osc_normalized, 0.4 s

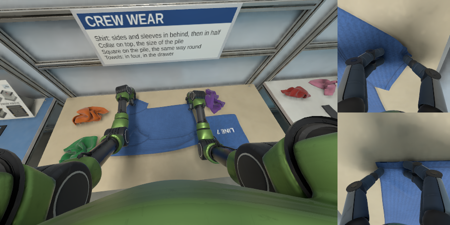R 613 -236 818, 0 -1 -100, -98 -17 0, 41, tips 0 -30 145, 12 28 146, -12 28 146. L 706 241 819, 0 0 -100, 99 -17 0, 40, tips 0 29 145, 12 -29 147, -12 -28 146. Base. Head -6 60. Camera 99 -6 1639, 49 -5 -87, -10 -100 0

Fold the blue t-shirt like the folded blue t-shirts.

[0.000, 0.000, 0.000, 0.000, 0.000, 0.000, 0.50, 0.000, 0.031, 0.000, 0.000, -0.024, -0.005, 0.000, -0.027, -0.001, -0.004, 0.001, -0.007, 0.000, 0.000, 0.000, 0.53, 0.000, -0.036, 0.001, 0.000, 0.031, 0.000, 0.000, 0.024, 0.001, 0.000, 0.000, 0.000, 0.000, 0.000]
